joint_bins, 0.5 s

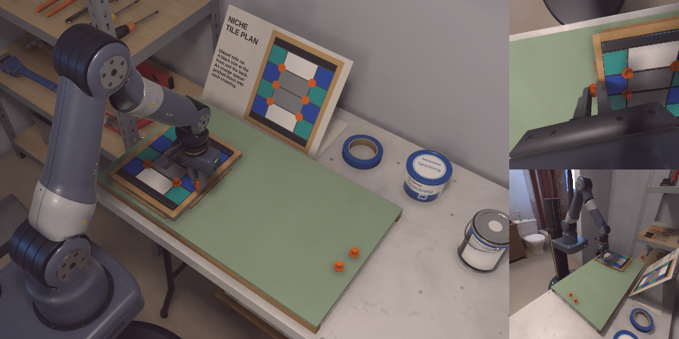R joints 0 37 102 0 41 -7, 453 -2 859, 0 -1 -100, -13 99 -1, 13. Torso joints 491. Base. Camera -158 -632 1917, 52 39 -76, 60 -80 0

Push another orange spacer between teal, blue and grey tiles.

75 149 96 127 140 186 16 128 128 128 128
